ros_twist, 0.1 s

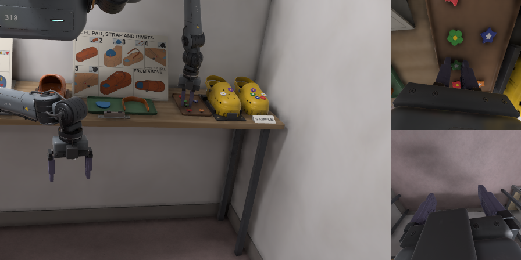R 386 70 -16, 0 0 -100, 0 -100 0, 94. L -85 626 22, 0 0 -100, 37 93 0, 24. Base. Camera 1502 -79 657, -82 40 -40, 38 92 14

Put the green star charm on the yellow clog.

right_twist: {linear: {x: 0.000, y: 0.000, z: 0.000}, angular: {x: 0.00, y: 0.00, z: 0.00}}
right_gripper: {position: 0.094}
left_twist: {linear: {x: 0.010, y: 0.008, z: 0.112}, angular: {x: 0.00, y: 0.00, z: 0.00}}
left_gripper: {position: 0.021}
cmd_vel: {linear: {x: 0.000, y: 0.000}, angular: {z: 0.00}}
